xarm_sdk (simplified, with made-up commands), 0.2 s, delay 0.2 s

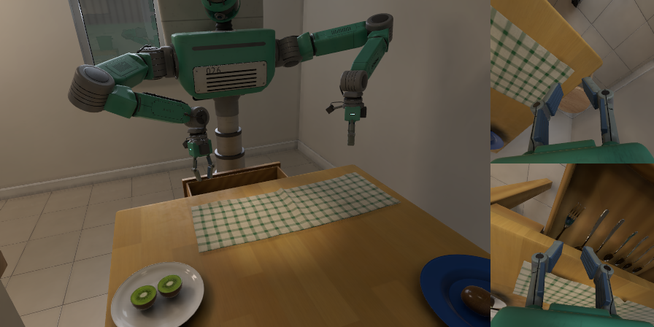R 299 -181 150, 21 0 -98, -23 97 -5, 31. L 403 363 237, 10 0 -100, -80 59 -8, 33. Base. Camera 1290 -344 675, -86 28 -44, 33 94 -4
right.set_servo_cartesian([299.2, -180.8, 150.1, -177.0, 11.9, -166.0])
right.set_gripper_position(225)
left.set_servo_cartesian([403.2, 363.5, 236.6, -175.5, 3.2, -126.2])
left.set_gripper_position(241)
base.move(0.0, 0.0, 0.0)

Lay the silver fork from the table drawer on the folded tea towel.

right.set_servo_cartesian([283.0, -169.9, 105.8, -179.4, 14.9, -178.1])
left.set_servo_cartesian([403.3, 362.9, 237.8, -175.9, 3.0, -126.8])
base.move(0.0, 0.1, 0.0)
